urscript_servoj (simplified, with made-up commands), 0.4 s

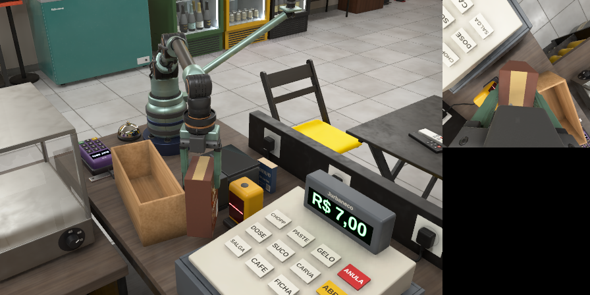R joints 7 54 39 87 22, 560 -64 204, -1 0 -100, -48 -88 0, 59. Camera 1399 -333 791, -81 31 -49, 36 93 -1
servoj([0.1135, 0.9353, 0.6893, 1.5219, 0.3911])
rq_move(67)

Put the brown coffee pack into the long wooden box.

servoj([0.1121, 0.9251, 0.6508, 1.5703, 0.3838])
rq_move(98)
